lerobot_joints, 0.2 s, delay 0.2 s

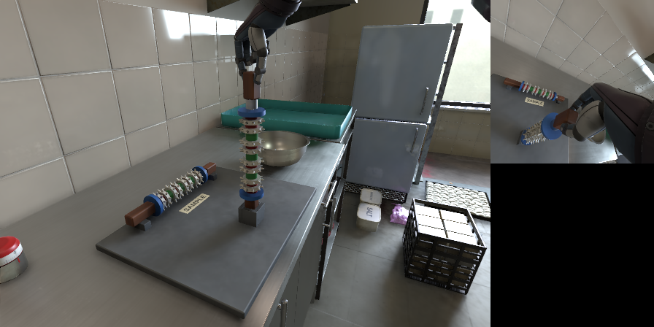R joints 137 19 -128 116 88 -72 118, 476 -67 320, 0 0 -100, 86 -50 0, 11, tips 12 22 104, 13 54 105, 6 37 56, -8 34 50, -18 34 45. Torso joints 813. Base. Camera 284 401 372, 37 -84 -40, -92 -40 -1
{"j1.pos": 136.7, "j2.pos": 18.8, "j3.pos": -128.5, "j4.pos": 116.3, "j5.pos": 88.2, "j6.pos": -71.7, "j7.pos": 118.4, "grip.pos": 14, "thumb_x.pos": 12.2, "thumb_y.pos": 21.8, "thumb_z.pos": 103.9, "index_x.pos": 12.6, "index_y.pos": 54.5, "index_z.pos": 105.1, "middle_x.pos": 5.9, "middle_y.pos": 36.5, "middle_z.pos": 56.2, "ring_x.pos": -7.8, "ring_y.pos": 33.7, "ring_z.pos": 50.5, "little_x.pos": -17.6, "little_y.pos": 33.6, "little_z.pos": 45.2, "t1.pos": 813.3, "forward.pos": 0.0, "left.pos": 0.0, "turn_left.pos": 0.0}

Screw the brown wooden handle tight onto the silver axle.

{"j1.pos": 137.4, "j2.pos": 17.6, "j3.pos": -129.3, "j4.pos": 115.5, "j5.pos": 89.9, "j6.pos": -72.0, "j7.pos": 119.8, "grip.pos": 0, "thumb_x.pos": 13.2, "thumb_y.pos": 32.6, "thumb_z.pos": 101.1, "index_x.pos": 13.8, "index_y.pos": 43.2, "index_z.pos": 101.8, "middle_x.pos": 5.9, "middle_y.pos": 37.6, "middle_z.pos": 52.8, "ring_x.pos": -8.0, "ring_y.pos": 34.7, "ring_z.pos": 48.1, "little_x.pos": -17.6, "little_y.pos": 34.6, "little_z.pos": 42.8, "t1.pos": 812.8, "forward.pos": 0.1, "left.pos": 0.2, "turn_left.pos": 0.0}
